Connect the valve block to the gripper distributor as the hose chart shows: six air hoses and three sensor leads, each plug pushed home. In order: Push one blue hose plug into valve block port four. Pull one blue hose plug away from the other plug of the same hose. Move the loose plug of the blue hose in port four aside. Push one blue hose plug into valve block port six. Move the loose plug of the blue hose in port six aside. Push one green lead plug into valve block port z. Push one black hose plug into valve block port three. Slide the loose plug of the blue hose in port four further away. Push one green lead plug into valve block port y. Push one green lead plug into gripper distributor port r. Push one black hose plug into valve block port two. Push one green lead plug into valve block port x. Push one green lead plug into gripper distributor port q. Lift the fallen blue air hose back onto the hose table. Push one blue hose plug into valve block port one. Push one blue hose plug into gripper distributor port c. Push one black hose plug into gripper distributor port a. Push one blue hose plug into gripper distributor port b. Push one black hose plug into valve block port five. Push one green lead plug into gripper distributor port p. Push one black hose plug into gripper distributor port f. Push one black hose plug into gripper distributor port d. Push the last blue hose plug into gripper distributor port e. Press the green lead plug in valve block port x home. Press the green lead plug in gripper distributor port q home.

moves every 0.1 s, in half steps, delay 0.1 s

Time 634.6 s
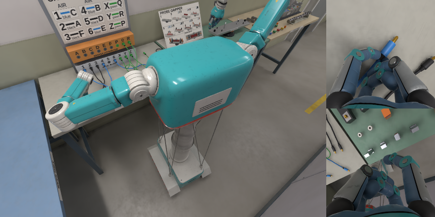C551 R585620526485598514571521432000t500518595i515500623m500484566r485500623e642555468 L371685406452586485418450473000t500482595i509500620m500516567r491500620e401628343

Li499499501r497499502
Li500499501r496499503
hold
hold
hold
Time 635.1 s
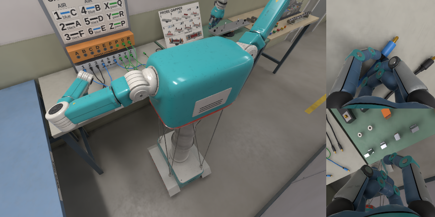C551 R585619526485598514571521432000t500518595i515500623m500484567r485500623e642555468 L371685406452586485418450473000t500482595i508500621m500516567r490500621e401627343

Li486500491r514500491
hold
hold
Li488500492
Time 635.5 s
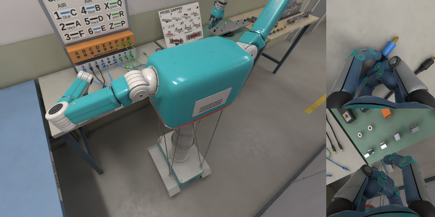C551 R585620526485598514571521432000t500518595i515500623m500484567r485500623e642555468 L371685406452586485418450473000t500482595i507500620m500516567r491500620e401628343

Lr513500493
Lr512500493
Li488500493
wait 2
L502500496
L504490498498502498500
L506470506498516500500
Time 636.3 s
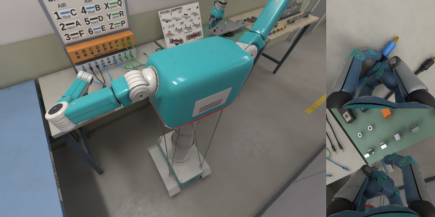C551 R585620526485598514571521432000t500518595i515500623m500484567r485500623e642555468 L371685406453587485418450473000t500482595i507500620m500516567r491500620e401627343

L511448515500530500500
L518440521500540500500
L520438527500544502500
L521436536500546504500
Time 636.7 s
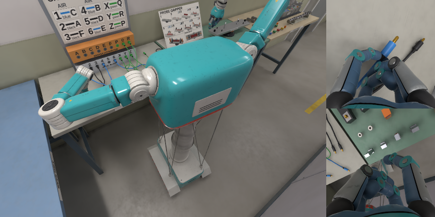C551 R585619526485598514571521432000t500518595i515500623m500484567r485500623e642555468 L374673411449586498414449498000t500482595i507500620m500516567r491500620e400617341

L525432544502546504500
L526428550502546504500
L526428552502544504500
L528430554502542504500
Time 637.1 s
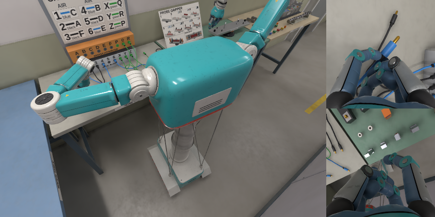C551 R585619526485598514571521432000t500518595i515500623m500484567r485500623e642555468 L380658422449584516420446527000t500482595i507500620m500516567r491500620e399609342

L528434556502542504500
L527438562504542502500
L529446568504542502500
L530460574502540502500
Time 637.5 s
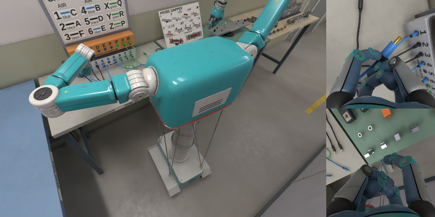C551 R585619526485598514571521432000t500518595i515500623m500484566r485500623e642555468 L385646434454583531431444547000t500482595i507500620m500516567r491500620e398608346

L528474580502538502500
L527486584502536502500
L525496586502534502500
L521508587500528500500
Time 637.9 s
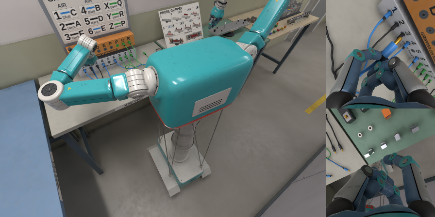C551 R585619526485598514571521432000t500518595i515500623m500484567r485500623e642555468 L391642452464582544448443564000t500482595i507500620m500516567r491500620e395614359

L514518583498520498500
L504528572498512496500
L494534557496504496500
L491526537
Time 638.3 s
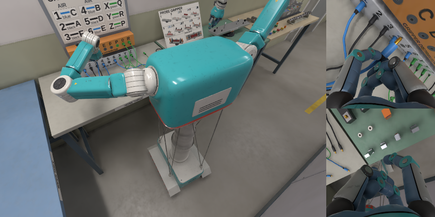C551 R585620526485598514571521432000t500518595i515500623m500484567r485500623e642555468 L393647470471584546455446571000t500482595i507500620m500516567r491500620e396621375

L492512521
L494504506
hold
hold
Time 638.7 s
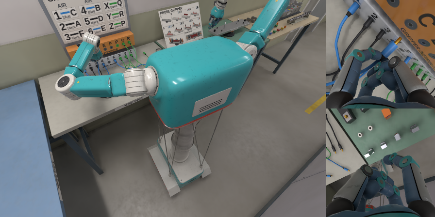C551 R585619526485598514571521432000t500518595i515500623m500484567r485500623e642555468 L391651474472585545455447572000t500482595i507500620m500516567r491500620e397623381

hold
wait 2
L498496504500502500500
L495496508
L491496513500502500500
